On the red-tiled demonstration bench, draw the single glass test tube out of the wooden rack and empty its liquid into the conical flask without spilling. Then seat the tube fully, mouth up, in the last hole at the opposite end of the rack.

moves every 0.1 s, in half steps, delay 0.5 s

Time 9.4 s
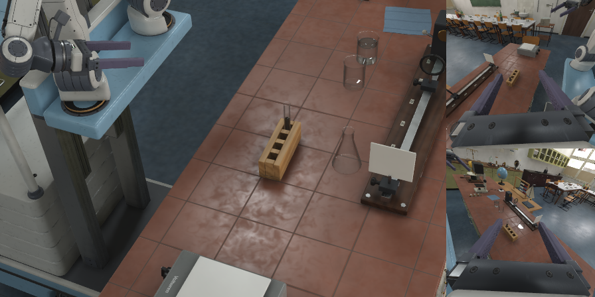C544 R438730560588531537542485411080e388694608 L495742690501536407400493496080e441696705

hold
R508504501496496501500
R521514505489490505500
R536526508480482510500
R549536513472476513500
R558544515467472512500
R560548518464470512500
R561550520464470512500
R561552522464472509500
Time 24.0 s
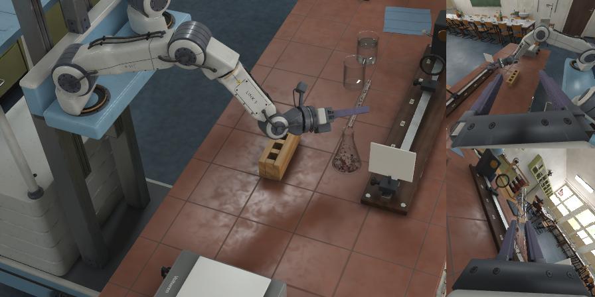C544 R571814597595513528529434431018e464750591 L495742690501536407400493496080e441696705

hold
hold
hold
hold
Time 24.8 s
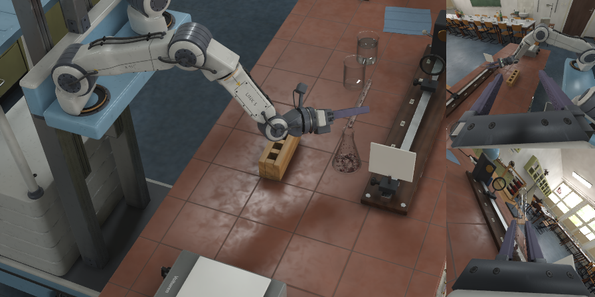C544 R570814597595511528528438427018e464750591 L495742690501536407400493496080e441696705

hold
hold
hold
hold
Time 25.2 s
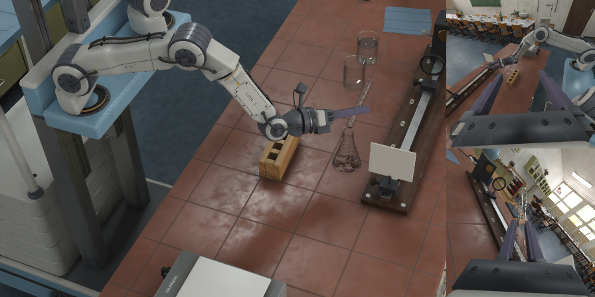C544 R570814597595511528528438427018e464750591 L495742690501536407400493496080e441696705

hold
hold
hold
hold
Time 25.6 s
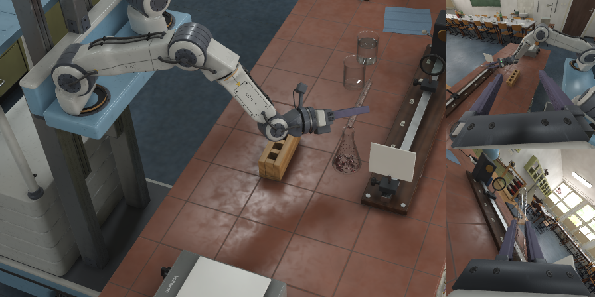C544 R570814597595511528528438427018e464750591 L495742690501536407400493496080e441696705

R500502503493498500500
R501504504484498502500
R500506507472496503500
R500506510465494503500
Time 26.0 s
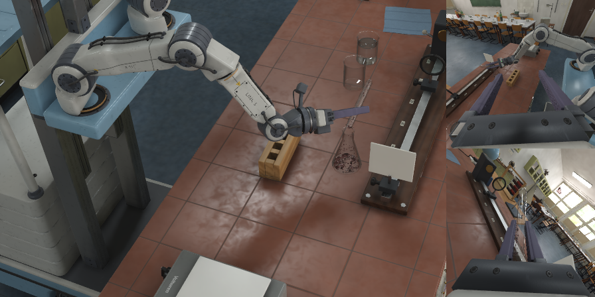C544 R570814597595511528528438427018e464750591 L495742690501536407400493496080e441696705

R498508511458494503500
R498510511455492503500
R498512511455490503500
R497512510455490503500
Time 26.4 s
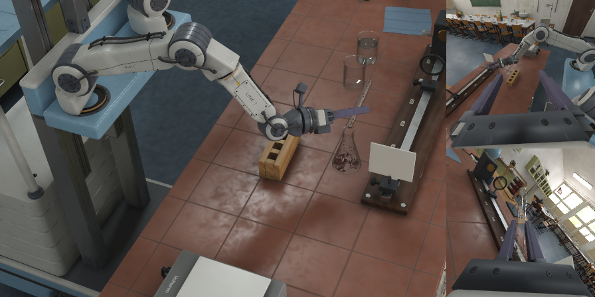C544 R570814597595512528529436429018e464750591 L495742690501536407400493496080e441696705

R496510508454488501500
R495510506454488501500
R494510505454486501500
R492506503457486502500
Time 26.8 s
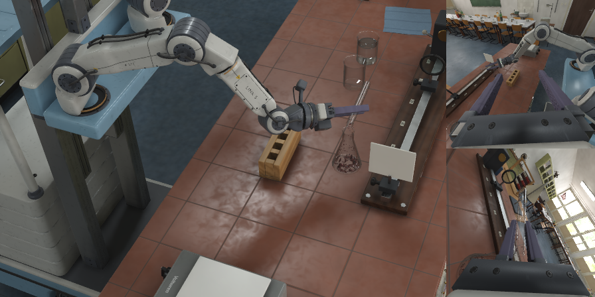C544 R570815599594520528533422447018e463747592 L495742690501536407400493496080e441696705

R488496501456486500500
R483490497454486499500
R477484492456486497500
R472482488455488496500
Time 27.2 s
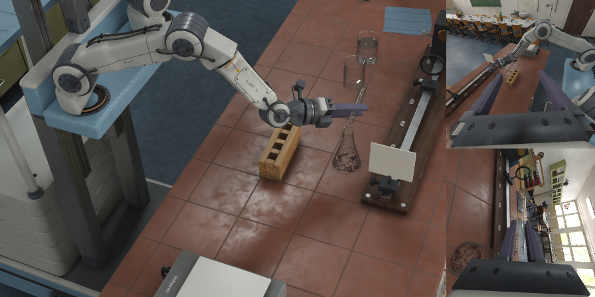C544 R570817600592529527536411473018e463745594 L495742690501536407400493496080e441696705

R467484485455488496500
R464488484455488496500
R463490483456488497500
R461492484456488497500
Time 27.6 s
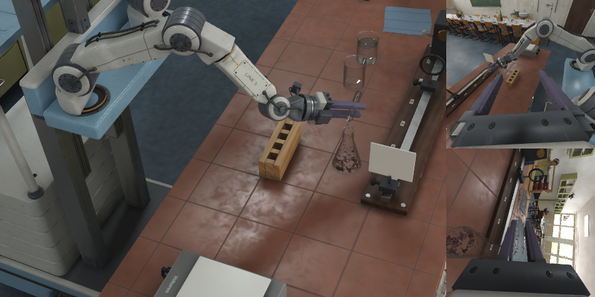C544 R568818601589537526538407501018e461741595 L495742690501536407400493496080e441696705

R459494485456486497500
R459496485456486497500
R458498483454486499500
R457498485454486499500
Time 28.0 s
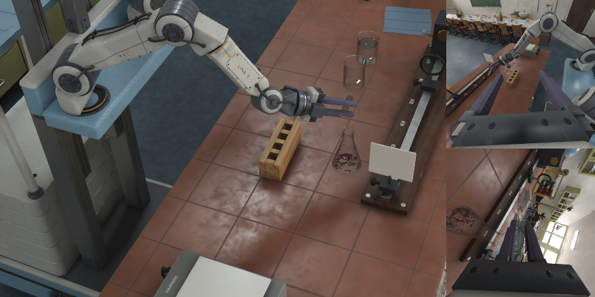C544 R562815598589541522534410528018e458735595 L495742690501536407400493496080e441696705

R454496484456486500500
R451494484456486500500
R447494482455486503500
R444492481455486503500
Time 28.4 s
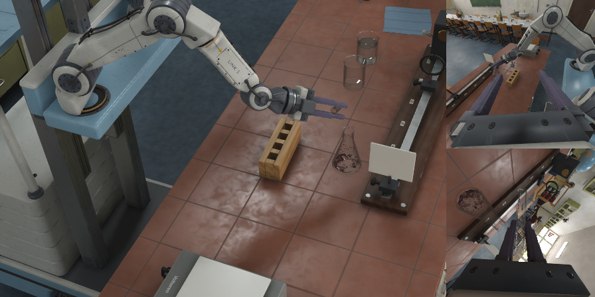C544 R556814596588545518530421553018e454729595 L495742690501536407400493496080e441696705

R439490480455486503500
R433488480455486503500
R426486480455486506500
R421484481456488507500
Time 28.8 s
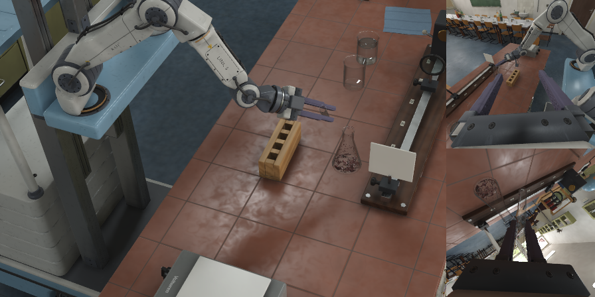C544 R548813593587548512524438575018e450723595 L495742690501536407400493496080e441696705

R417486481459488508500
R418490483460490507500
R427510484466492508500
R438530486472494506500
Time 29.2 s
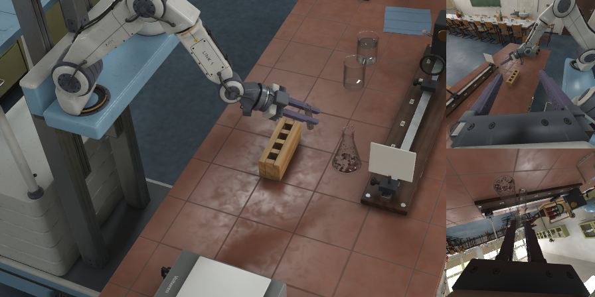C544 R537811590585552506518461590018e444717596 L495742690501536407400493496080e441696705

R459546491481496504500
R476548495490496503500
R490534497
R497518500498500501500
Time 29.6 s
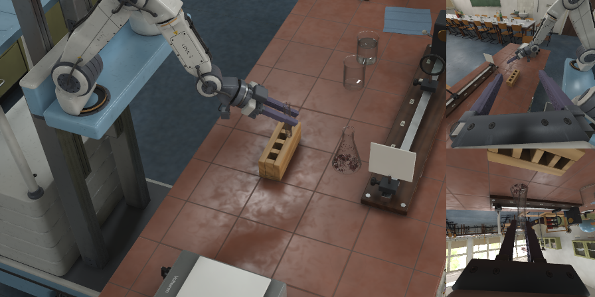C544 R523809586583556498512486598018e435710597 L495742690501536407400493496080e441696705

hold
hold
R500500500
hold
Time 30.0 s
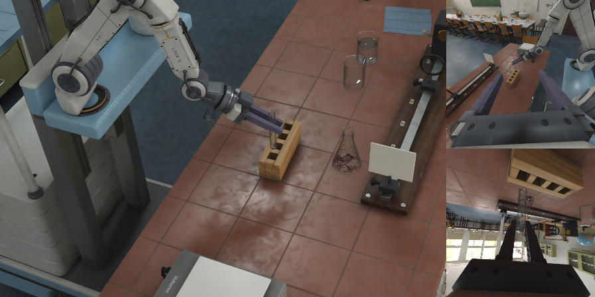C544 R515815585581558493509499600018e436710596 L495742690501536407400493496080e441696705

hold
hold
hold
hold
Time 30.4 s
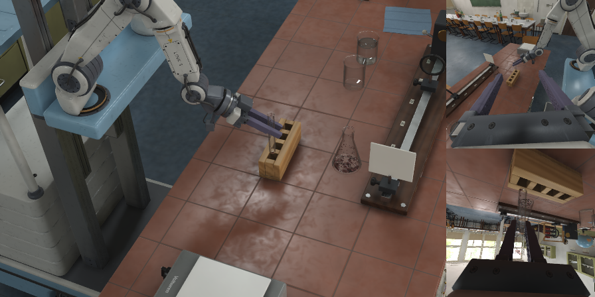C544 R514818584581558493509500600018e438712596 L495742690501536407400493496080e441696705

hold
hold
hold
hold
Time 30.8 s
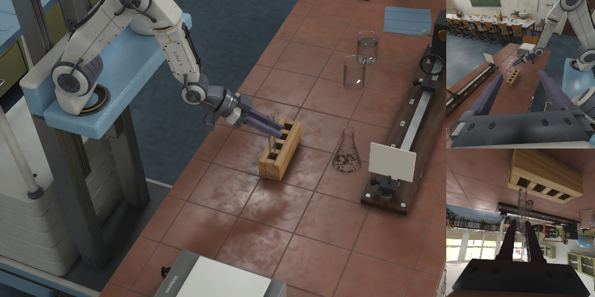C544 R514818584581558493509500600018e438712596 L495742690501536407400493496080e441696705

hold
hold
hold
hold
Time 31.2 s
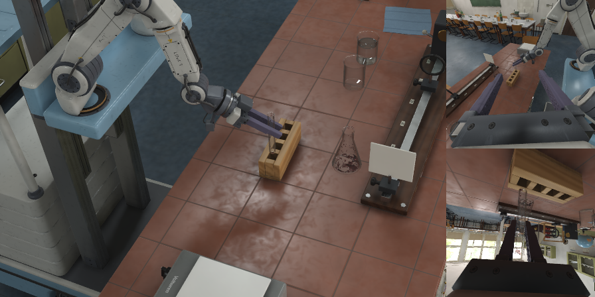C544 R514818584581558493509500600018e438712596 L495742690501536407400493496080e441696705

hold
hold
hold
hold
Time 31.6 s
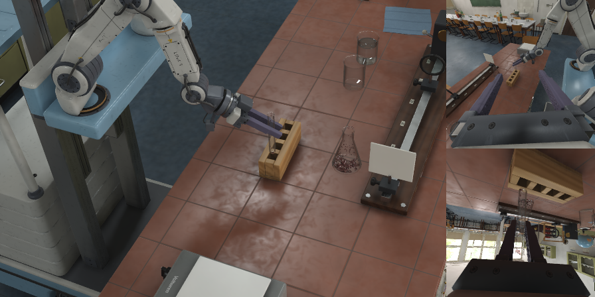C544 R514818584581558493509500600018e438712596 L495742690501536407400493496080e441696705

hold
hold
hold
hold
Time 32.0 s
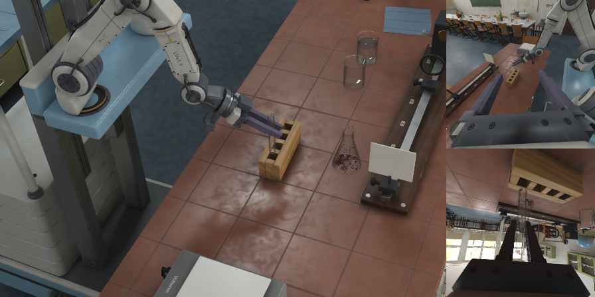C544 R514818584581558493509500600018e438712596 L495742690501536407400493496080e441696705

R500508500
R500516500
R500524500
R500526500
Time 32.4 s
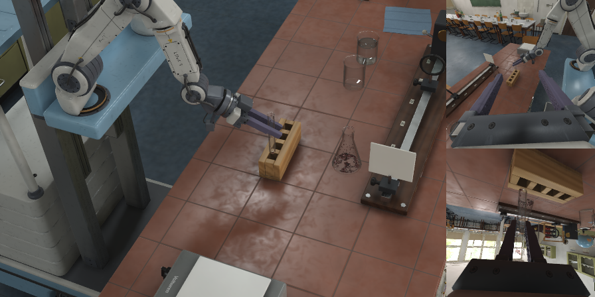C544 R514818584581558493509500600018e438712596 L495742690501536407400493496080e441696705

R500528500
R500532500
R500534500
R500538500
